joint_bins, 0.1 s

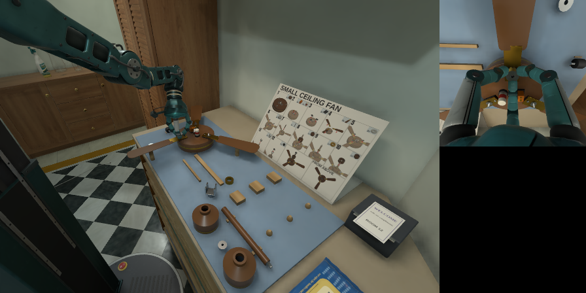R joints -65 47 31 -18 -113 -27, 299 403 90, 0 0 -100, -2 100 0, 17, tips 0 -17 152, 14 8 151, -15 8 151. Torso joints 838. Base. Camera 441 -378 566, 3 81 -58, 100 -6 -2

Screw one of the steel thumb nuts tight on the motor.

128 129 126 128 129 128 4 128 123 130 133 131 132 122 131 132 128 128 128 128
